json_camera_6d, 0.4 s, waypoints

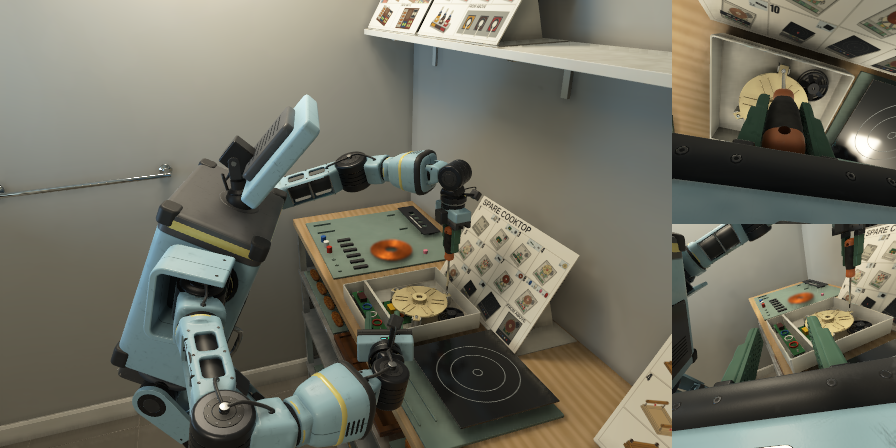R 103 206 1103, 4 -41 91, 100 -3 -6, 50. L 322 60 1410, 4 91 42, 32 38 -87, 33. Base. Camera 855, -4 -91 -42
{"right": {"position": [0.103, 0.206, 1.103], "rotation": [-0.048, -0.913, -0.405, 0.998, -0.026, -0.059], "gripper": 0.050}, "left": {"position": [0.322, 0.060, 1.410], "rotation": [0.947, -0.168, 0.275, 0.319, 0.382, -0.867], "gripper": 0.033}, "base": [0.000, 0.000, 0.000]}

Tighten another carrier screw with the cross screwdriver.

{"right": {"position": [0.103, 0.206, 1.103], "rotation": [-0.048, -0.913, -0.405, 0.998, -0.026, -0.059], "gripper": 0.050}, "left": {"position": [0.323, 0.072, 1.414], "rotation": [0.999, -0.028, -0.035, -0.020, 0.417, -0.909], "gripper": 0.000}, "base": [0.000, 0.000, 0.000]}
